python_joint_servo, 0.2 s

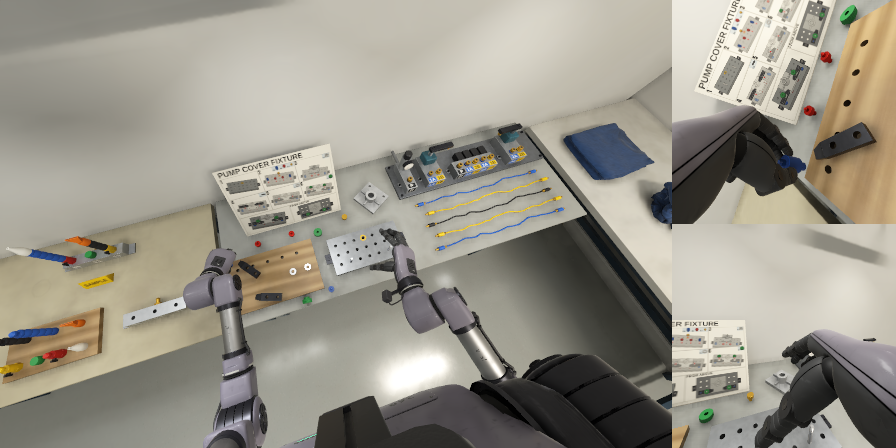R joints -40 17 136 163 34 -108, 341 -197 1090, 57 32 -75, 75 -57 33, 96, tips 15 -12 123, 26 105 124, 5 106 125, -16 106 122, -40 102 103. L joints -3 4 96 7 -51 -38, 483 308 953, 19 32 -93, -87 50 0, 14, tips 15 -30 124, 22 -60 125, 5 -60 125, -12 -42 56, -28 -39 51. Torso joints 678. Base. Camera 213 -17 1765, 35 -11 -93, -30 -95 0
right.servo_j([-0.701, 0.295, 2.381, 2.840, 0.587, -1.889])
right.gripper.move(0.096)
right.move_thumb(0.015, -0.012, 0.123)
right.move_index(0.026, 0.105, 0.124)
right.move_middle(0.005, 0.106, 0.125)
right.move_ring(-0.016, 0.106, 0.122)
right.move_little(-0.040, 0.102, 0.103)
left.servo_j([-0.052, 0.071, 1.677, 0.118, -0.885, -0.659])
left.gripper.move(0.014)
left.move_thumb(0.015, -0.030, 0.124)
left.move_index(0.022, -0.060, 0.125)
left.move_middle(0.005, -0.060, 0.125)
left.move_ring(-0.012, -0.042, 0.056)
left.move_little(-0.028, -0.039, 0.051)
torso.move(0.678)
base.move(0.000, 0.000, 0.000)

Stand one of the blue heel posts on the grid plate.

right.servo_j([-0.700, 0.293, 2.381, 2.839, 0.586, -1.890])
left.servo_j([-0.081, 0.074, 1.732, 0.118, -0.912, -0.651])
left.gripper.move(0.000)
left.move_thumb(0.017, -0.048, 0.118)
left.move_index(0.021, -0.050, 0.122)
left.move_middle(0.005, -0.051, 0.121)
left.move_little(-0.027, -0.040, 0.051)
